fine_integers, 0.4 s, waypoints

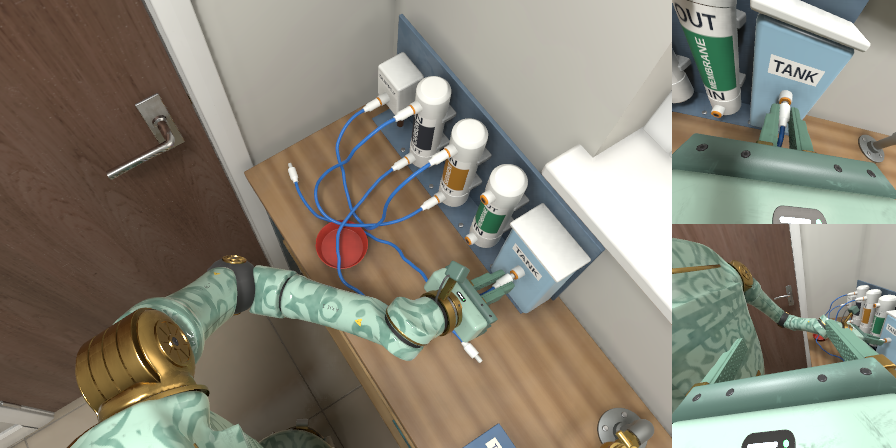R 309 -88 366, -21 98 -7, 98 21 3, 110. L 572 198 134, 91 6 -41, 10 -99 7, 14. Base. Camera 248 21 1103, 12 37 -92, 90 -43 -6
30901,-8842,36647,-10835,-13749,-10457,11000,57216,19773,13359,26286,1877,17042,1423,0,0,0

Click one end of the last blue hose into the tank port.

30952,-8840,36634,-10837,-13746,-10454,11000,59146,20023,13437,26261,1895,17085,0,-7,-1,3
